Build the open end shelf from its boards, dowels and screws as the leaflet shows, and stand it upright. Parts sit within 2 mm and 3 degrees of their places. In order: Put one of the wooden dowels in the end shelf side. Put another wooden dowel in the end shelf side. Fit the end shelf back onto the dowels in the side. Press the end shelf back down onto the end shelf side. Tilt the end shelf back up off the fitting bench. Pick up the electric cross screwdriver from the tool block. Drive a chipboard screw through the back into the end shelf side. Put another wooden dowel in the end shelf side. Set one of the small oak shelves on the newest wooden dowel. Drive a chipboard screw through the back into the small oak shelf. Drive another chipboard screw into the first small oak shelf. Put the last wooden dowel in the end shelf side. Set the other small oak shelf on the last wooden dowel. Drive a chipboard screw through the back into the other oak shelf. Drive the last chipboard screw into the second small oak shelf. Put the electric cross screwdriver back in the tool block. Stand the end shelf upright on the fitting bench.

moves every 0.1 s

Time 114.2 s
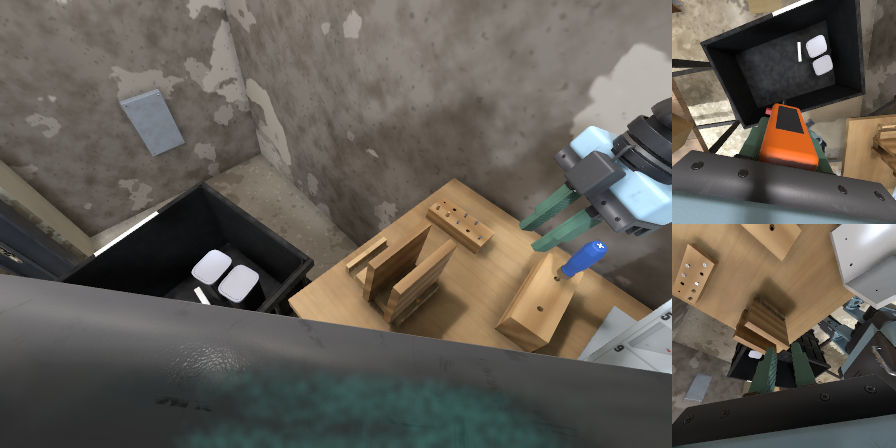C554 R565583308466594496511499401022e637548257 L386563307500600500594500534042e355542245 E509553

R505535541502500488500
R505535540502501488500
R504535540502501488500
R505535541502500487500
R505534541502500487500
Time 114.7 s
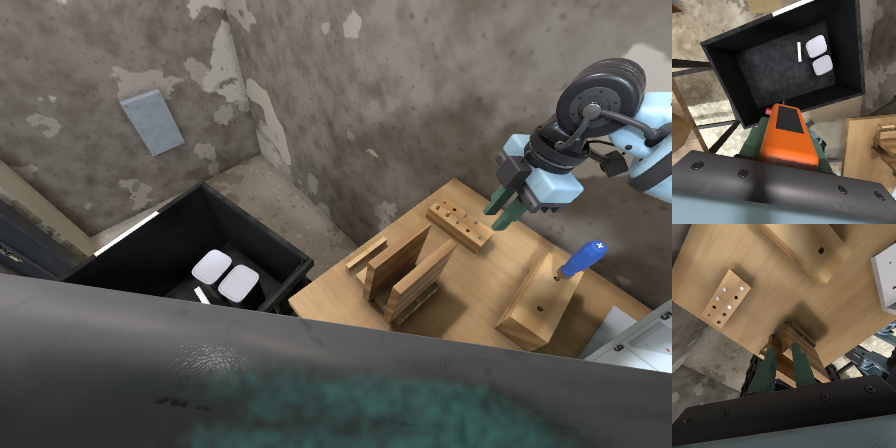C554 R567602330487599498510499401022e625553274 L386563307500600500594500534042e355542246 E509553

R505534541502500488500
R504534541502500488500
R504534541502500488500
R504534541502500488500
R505533540503500488500
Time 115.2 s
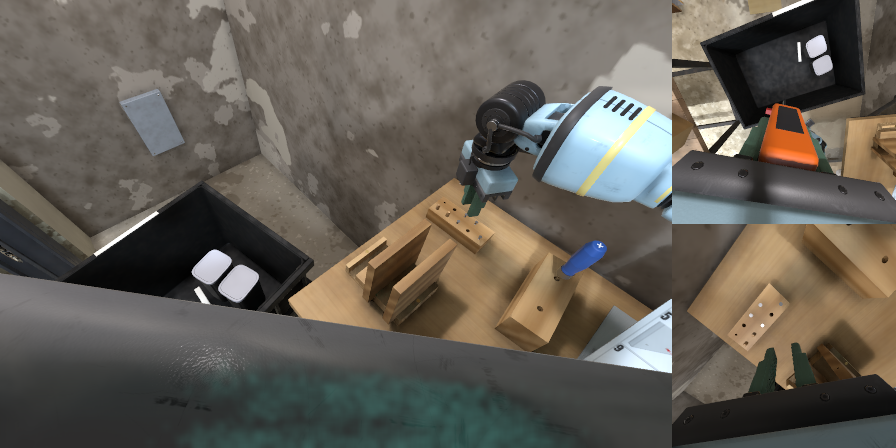C554 R570621352509600500510499401022e607559288 L386563307500600500594500534042e355542246 E509553

R505531538503499489500
R504529536502499489500
R503520526502500492500
R501508511
hold
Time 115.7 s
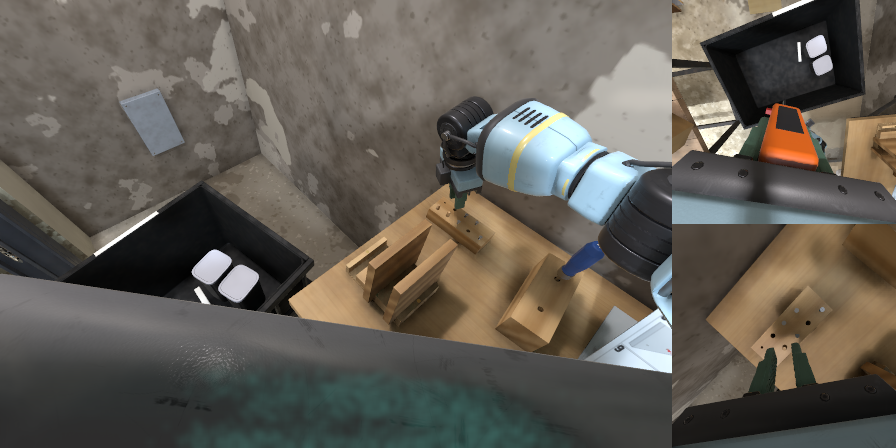C554 R572633366524597502511500401022e589563296 L386563307500600500594500534042e355542245 E509553

R501500500
R501500501500500500500
hold
R499500500
hold
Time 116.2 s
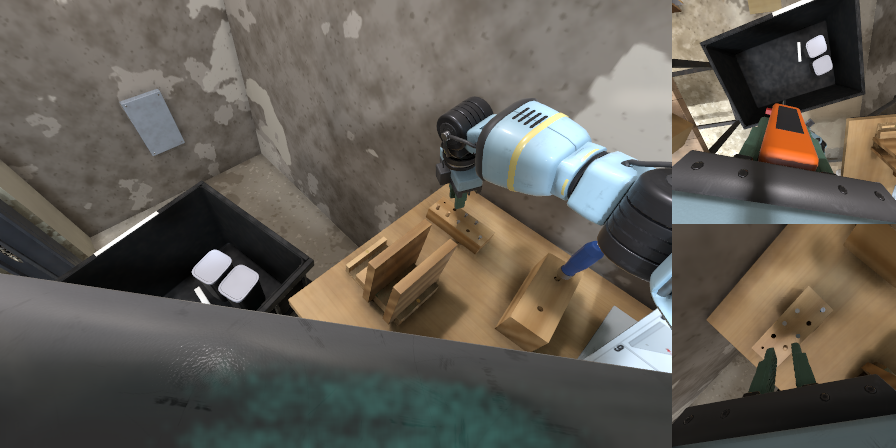C554 R571633367524597503511500401022e588563296 L386563307500600500594500534042e355542245 E509553

R498509500
R496522501
R495526501
R497520500
R499514500
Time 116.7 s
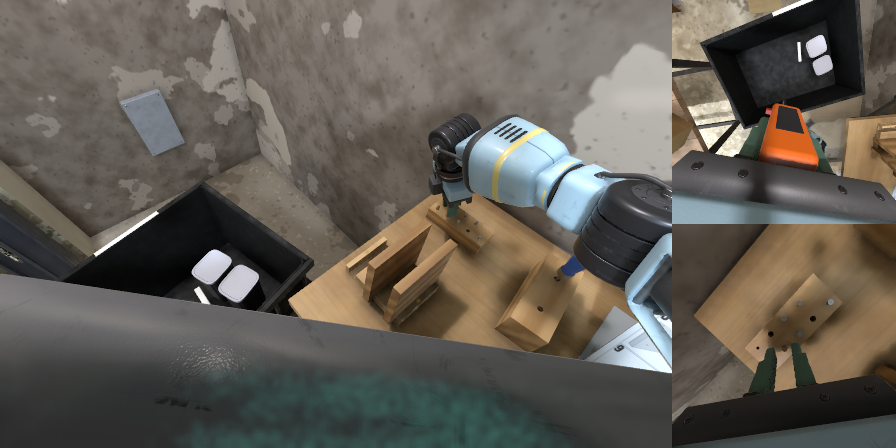C554 R570641367524597503511500401022e583567296 L386563307500600500594500534042e355542245 E509553

R500513499
R500508500
R500504500
hold
R500500500500500500478
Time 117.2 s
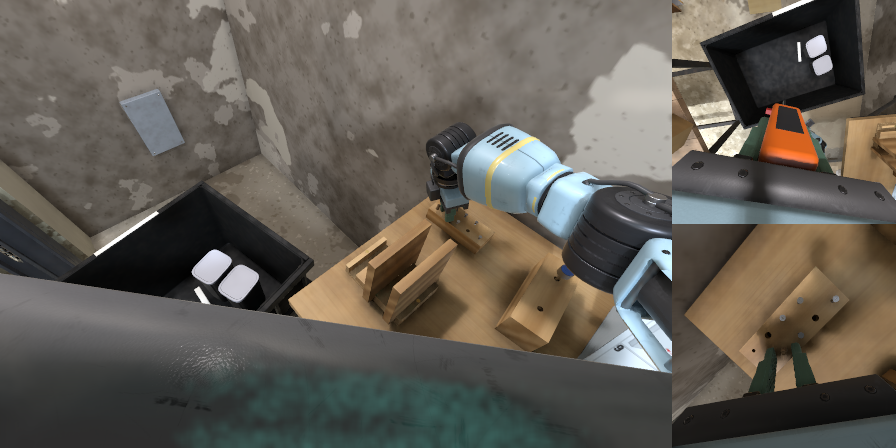C554 R570646367524597503511500401022e581569296 L386563307500600500594500534042e355542246 E509553

hold
hold
hold
hold
hold
R500492500
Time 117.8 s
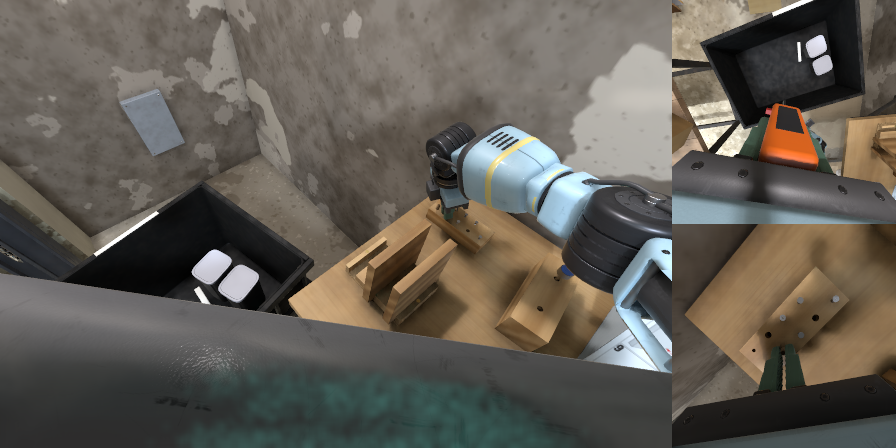C554 R570646367524597503511500401006e581569296 L386563307500600500594500534042e355542246 E509553

R500483500
R500473498
R500468494
R498465484
R496466474
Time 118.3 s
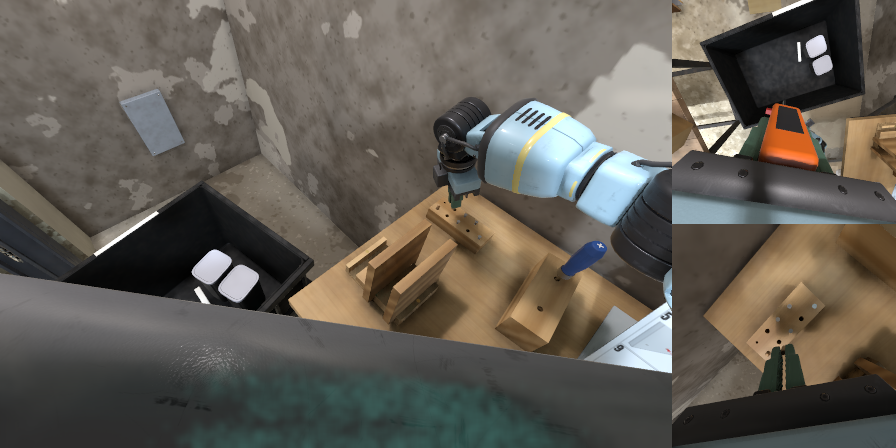C554 R569630362524597503511501401006e591562296 L386563307500600500594500534042e355542245 E509553

R496467469
R496470470
R498481481
R499494493
hold
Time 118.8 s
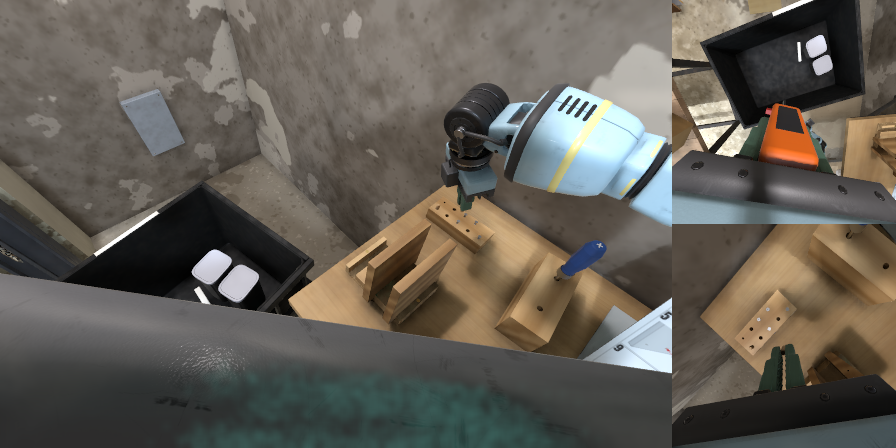C554 R568619352524597502511500401006e603556292 L386563307500600500594500534042e355542246 E509553

hold
B500500499
B496501490
B490504475
B484507458
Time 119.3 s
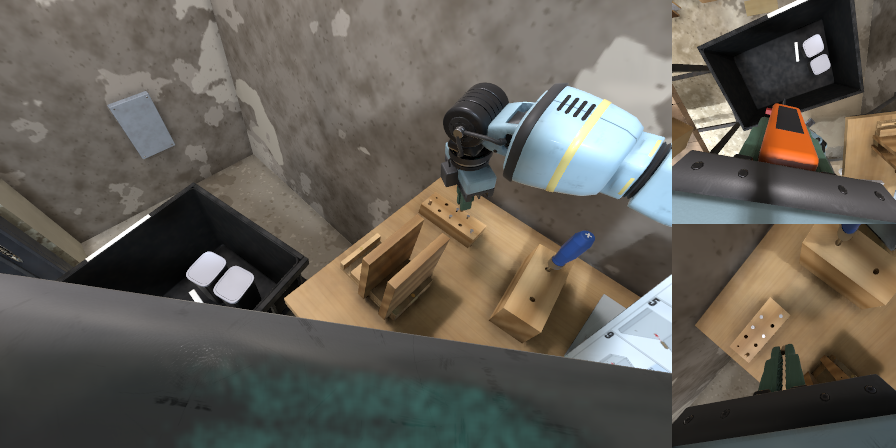C554 R567620352524597502511500401006e601556294 L386563307500600500594500534042e355542243 E509553

B479510445
B476511436
B475512433
B476512436
B478510444
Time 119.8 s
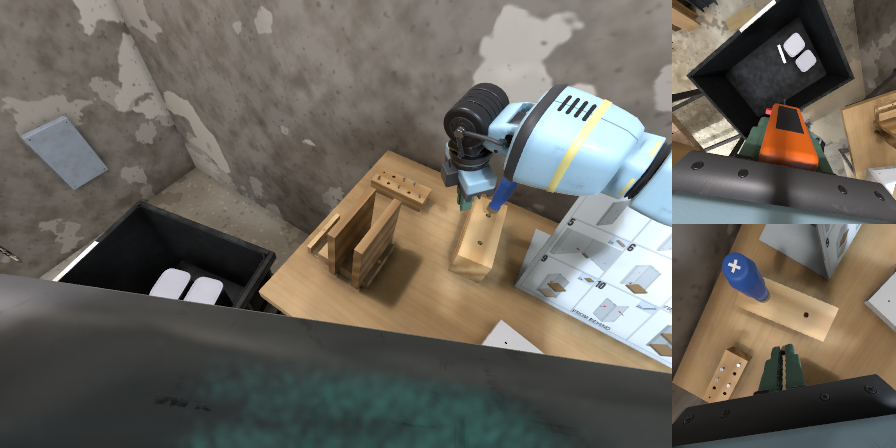C554 R567619352524597503511500401006e602557295 L386563307500600500594500534042e355542244 E509553

B483507456
B490504472
B496502489
hold
hold
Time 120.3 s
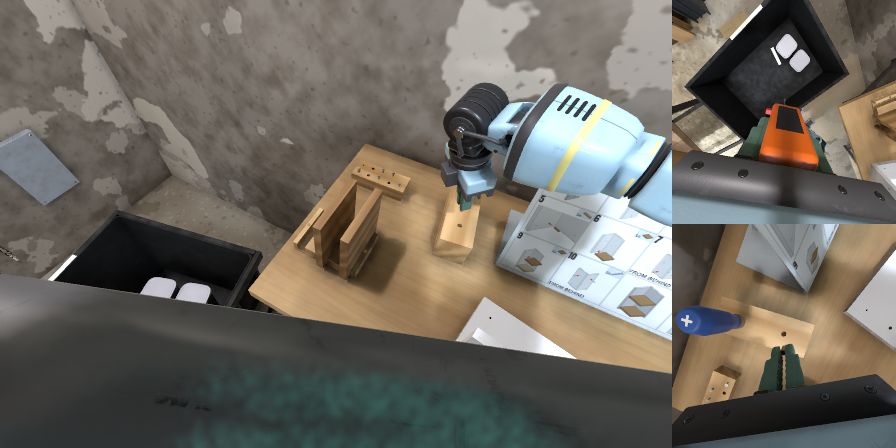C554 R567620352524597502511500401006e602556291 L386563307500600500594500534042e355542245 E509553

hold
hold
R501500493500508500500
R502500487500516500500
R503501484500518500500
